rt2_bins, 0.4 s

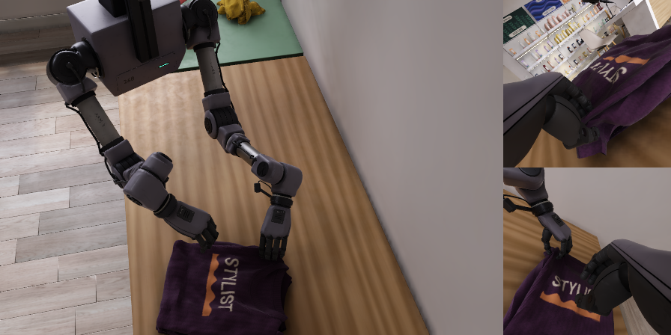R 617 -161 204, 10 8 -99, 76 64 12, 24, tips 15 27 124, 22 66 125, 5 66 125, -13 66 122, -32 67 109. L 684 7 60, 22 -27 -94, -58 73 -35, 21, tips 15 -26 124, 22 -63 126, 5 -61 126, -12 -65 121, -31 -62 109. Base. Camera 1327 -516 1370, -53 39 -75, 60 80 0

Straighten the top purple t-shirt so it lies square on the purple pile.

0 128 128 128 128 128 128 191 128 128 128 128 128 128 128 128 128 128 128 128 128 128 128 130 125 130 133 131 128 255 128 124 128 127 135 127 128 134 127 128 132 128 129 133 128 128 128 128
